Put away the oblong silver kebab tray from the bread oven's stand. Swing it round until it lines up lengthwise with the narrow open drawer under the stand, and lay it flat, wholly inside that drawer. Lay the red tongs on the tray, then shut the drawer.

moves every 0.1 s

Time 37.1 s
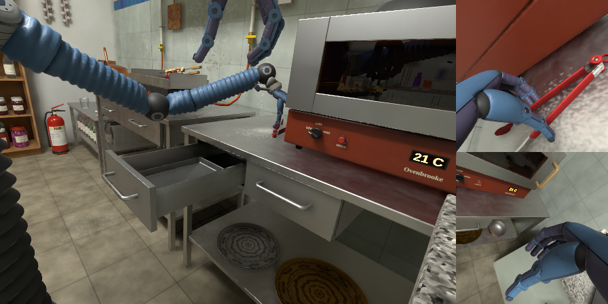C520 R502494349500600500598500479066t515496643i523577642m506578642r490578637e437449236 L566552498506600497412507546052t515496644i523431643m506428642r489426637e429541496

Rt500507499i500490500m500490500r500490500 Li500501500m500501500r501500500
Rt500506501i500490500m500490500r500490500 Lt500491501i500504498m500504499r500501500
Rt500508501i500490500m500489500r500490500 Lt501482502i499508497m500506498r500502500
Rt500510501i500495500m500495500r500495500 Lt501478503i499511497m500507498r500503499
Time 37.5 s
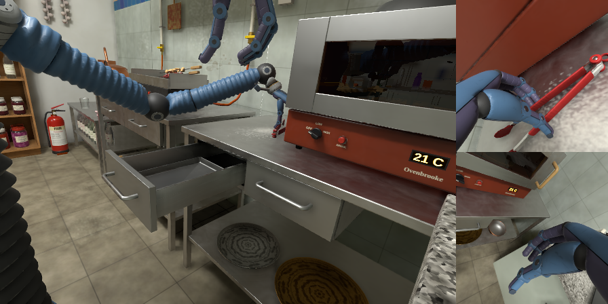C520 R502494349500600500598500479047t515504644i523566642m506566642r490566638e438449236 L566553498506600497412507546043t515490644i523433641m506431641r489426637e429541496

Rt500511501i500495500m500495500r500495500 Lt501483502i499510498
Rt500511501i500496500m500497500 Lt500486500i499514497m500507499r500502500
Rt500511500m500497500r500497500 Lt500489499i499514496m500507499
Rt500502500i500498499 Lt501489499i499513496m500507499r500502500
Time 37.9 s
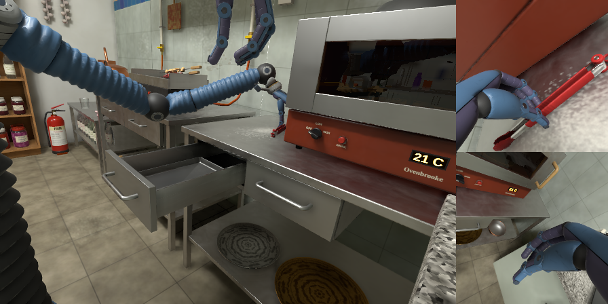C520 R502494349500600500598500479026t515519644i523560642m506560642r490561637e437449236 L566553498506600497412507546016t514474646i523444640m506441640r490429637e429541496

Rt500507501i499495499m500497499 Lt502488499i498512497m500507500r500502500
Rt500502500i500501500m500499500 Lt501492499i499510498m500506500
Rt500503500i500499500 L499495499t501498500i499507500m500504501
Rt500510500i500496499m500498499 L499489499t501495500i499508499m500504500r500501500
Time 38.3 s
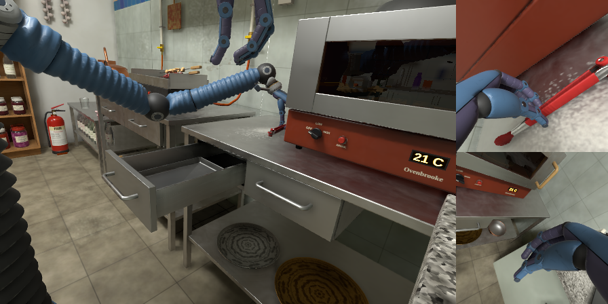C520 R502494349500600500598500479021t515523645i523558642m506559642r490561637e437449236 L566552498506600497412507546011t514474645i522448641m506446641r490431637e429541496

Rt500501499i500501500m500501500 L497480498t502492500
Rt500498499 L491470494500499500500t502488500i499508498m500505499r500501500
L484466488t502487500i499509497r500501500
L472475478500498500500t502484499i499510496m499506498r500501500
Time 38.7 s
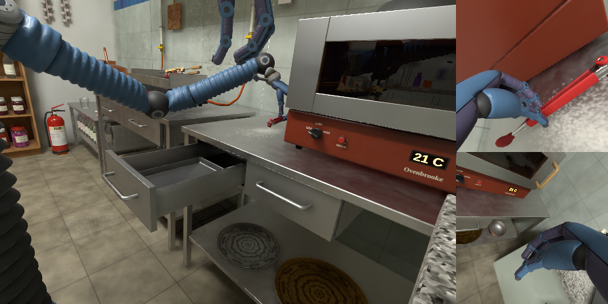C520 R502494349500600500598500479020t515525644i523559642m506560642r490561637e437449236 L561541495506600497411507545010t514473645i523449642m506447642r490433637e428539498

L462488470500497500500t502482498i498511495r500502500e475521507
L456497467499497500500t502481498m500507497
L456499466499498500500t502479499i497513495m500508497r500502500
L456499466500498500500t502480499r500502500
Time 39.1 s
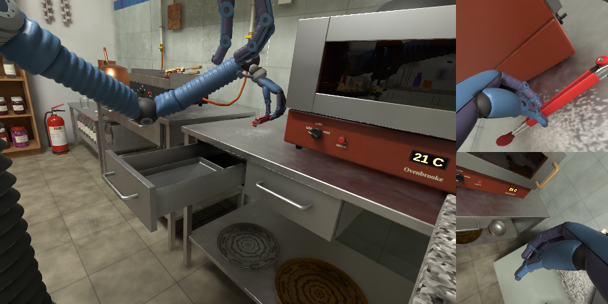C520 R502494349500600500598500479020t515525644i523560642m506560642r490561637e437449236 L544541481507600497409507542009t514473645i523449643m506447642r490435637e416548502

L456500465500497501500
L456500465499497501500
L456500465499497501500m500509496r500502500e475520499
L456500466e476520497
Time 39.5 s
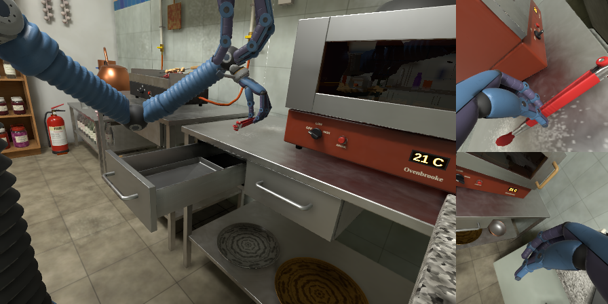C520 R502494349500600500598500479020t515525644i523560642m506560642r490561637e438449236 L528541468507600498408507538009t514473645i523450643m506448642r490436637e404555503

L456500466500498500500
L455500465500497501500
L456499465500497501500t503479498i498511495m499509495r500502500
L456499465500497501500
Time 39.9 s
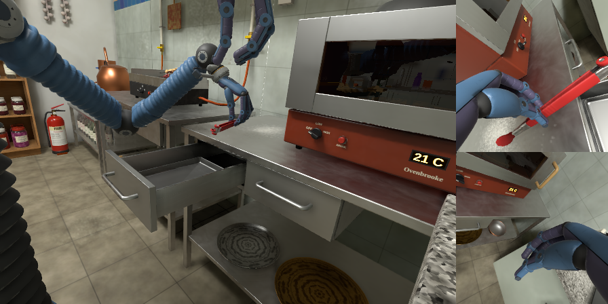C520 R502494349500600500598500479020t515525644i523560642m506560642r490561637e438449236 L508542452507600498406507534009t514473644i524450643m506448642r490439637e395562503

L456500466e482517493
L456500466499497500500e483517492
L457500466499497500500t503479499r500502500e485515492
L457500466500497501500e487513493
